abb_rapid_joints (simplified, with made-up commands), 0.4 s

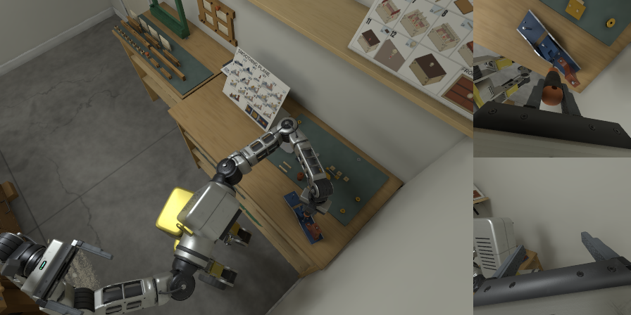R joints 58 145 47 70 -38 115 -158, -39 -273 683, 97 6 -24, 8 -99 7, 110. L joints 106 58 -95 111 -74 91 132, 399 224 196, -3 -11 -99, 98 -19 -1, 31. Torso joints 436. Base. Camera 314 -164 1321, -23 41 -88, 93 37 -7
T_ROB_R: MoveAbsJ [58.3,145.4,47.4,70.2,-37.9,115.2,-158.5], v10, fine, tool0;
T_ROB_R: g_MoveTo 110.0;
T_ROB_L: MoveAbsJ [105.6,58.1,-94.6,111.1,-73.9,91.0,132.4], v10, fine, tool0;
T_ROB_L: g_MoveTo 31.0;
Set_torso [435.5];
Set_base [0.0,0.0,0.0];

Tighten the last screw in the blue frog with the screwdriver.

T_ROB_L: MoveAbsJ [105.0,58.2,-95.0,111.7,-74.9,90.4,132.7], v20, fine, tool0;
T_ROB_L: g_MoveTo 0.4;
